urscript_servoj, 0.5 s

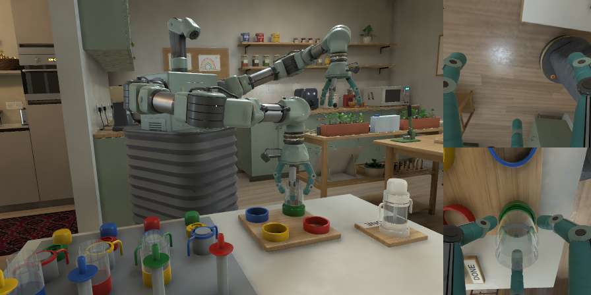R joints 83 17 -92 89 -129 104 111, 512 -37 82, 0 0 -100, -34 94 0, 63, tips 0 -39 146, 34 20 146, -34 20 147. L joints 118 47 -101 81 -119 128 -102, 526 340 336, 0 0 -100, 0 -100 0, 142, tips 0 82 147, 71 -41 147, -71 -41 147. Torso joints 322. Base. Camera 858 -842 373, -60 78 -17, 80 60 -4
servoj([1.4540, 0.2966, -1.6041, 1.5587, -2.2521, 1.8088, 1.9299]) # right
rq_move(142) # right
set_thumb([0.000, -0.039, 0.146]) # right
set_index([0.034, 0.020, 0.146]) # right
set_middle([-0.034, 0.020, 0.147]) # right
servoj([2.0531, 0.8279, -1.7557, 1.4184, -2.0795, 2.2412, -1.7806]) # left
rq_move(0) # left
set_thumb([0.000, 0.082, 0.147]) # left
set_index([0.071, -0.041, 0.147]) # left
set_middle([-0.071, -0.041, 0.147]) # left
set_torso([0.322])
set_base([0.000, 0.000, 0.0000])

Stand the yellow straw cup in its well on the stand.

servoj([1.5241, 0.3081, -1.5863, 1.5838, -2.2120, 1.8630, 1.9129]) # right
rq_move(141) # right
set_index([0.035, 0.020, 0.146]) # right
set_middle([-0.034, 0.019, 0.147]) # right
set_base([0.000, 0.000, 0.0001])
